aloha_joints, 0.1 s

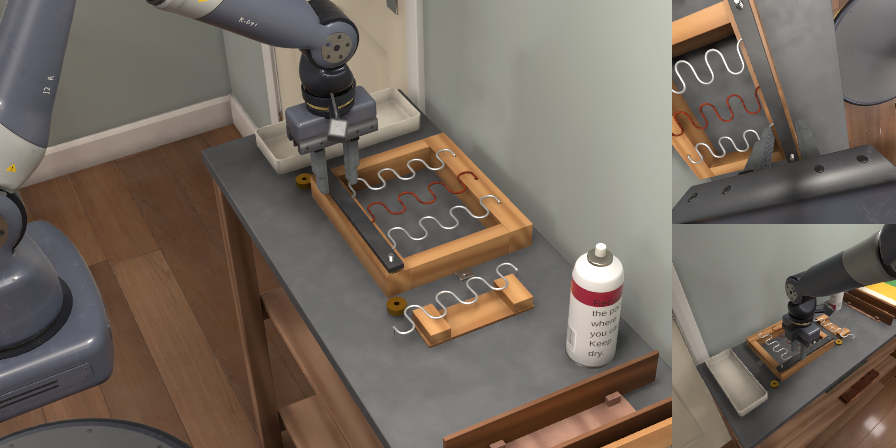R joints 1 38 87 1 54 -90, 521 -5 80, 1 1 -100, -100 3 -1, 32. Torso joints 358. Camera 44 -1121 985, 30 72 -63, 90 -44 -7
[0.017, 0.669, 1.521, 0.016, 0.945, -1.567, 0.29, 0.358]

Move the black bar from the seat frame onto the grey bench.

[0.096, 0.684, 1.504, 0.010, 0.946, -1.642, 0.29, 0.358]
